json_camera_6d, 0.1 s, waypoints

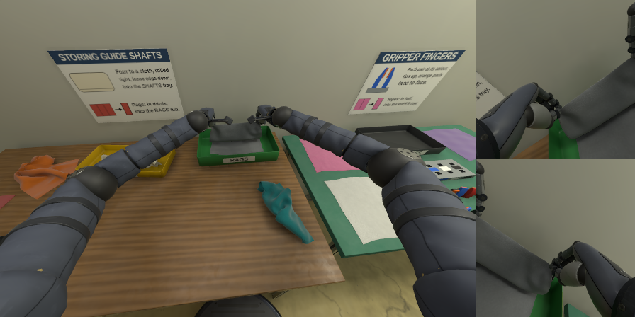R 98 -167 745, -11 34 93, -15 -93 32, 0, tips 17 53 120, 22 59 127, 4 50 125, -13 47 122, -27 49 109. L -117 -152 730, 2 33 94, 3 94 -33, 0, tips 17 -50 121, 22 -60 127, 4 -48 123, -13 -48 121, -28 -50 109. Base. Head 0 44. Camera 1368, 0 -72 -70
{"right": {"position": [0.098, -0.167, 0.745], "rotation": [-0.981, 0.108, -0.160, -0.155, -0.934, 0.322], "gripper": 0.000, "thumb": [0.017, 0.053, 0.120], "index": [0.022, 0.059, 0.127], "middle": [0.004, 0.050, 0.125], "ring": [-0.013, 0.047, 0.122], "little": [-0.027, 0.049, 0.109]}, "left": {"position": [-0.117, -0.152, 0.730], "rotation": [0.999, -0.038, -0.012, 0.032, 0.943, -0.331], "gripper": 0.000, "thumb": [0.017, -0.050, 0.121], "index": [0.022, -0.060, 0.127], "middle": [0.004, -0.048, 0.123], "ring": [-0.013, -0.048, 0.121], "little": [-0.028, -0.050, 0.109]}, "base": [0.000, 0.000, 0.000], "head": [0.002, 0.770]}

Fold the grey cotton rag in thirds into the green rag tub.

{"right": {"position": [0.094, -0.199, 0.771], "rotation": [-0.982, 0.108, -0.153, -0.147, -0.951, 0.271], "gripper": 0.000, "thumb": [0.016, 0.053, 0.120], "index": [0.020, 0.045, 0.123], "middle": [0.004, 0.049, 0.123], "ring": [-0.013, 0.048, 0.122], "little": [-0.027, 0.049, 0.109]}, "left": {"position": [-0.121, -0.184, 0.756], "rotation": [0.999, -0.037, -0.013, 0.032, 0.959, -0.281], "gripper": 0.000, "thumb": [0.016, -0.052, 0.120], "index": [0.020, -0.046, 0.122], "middle": [0.004, -0.049, 0.124], "ring": [-0.013, -0.048, 0.121], "little": [-0.027, -0.051, 0.109]}, "base": [0.000, 0.000, -0.001], "head": [-0.013, 0.777]}
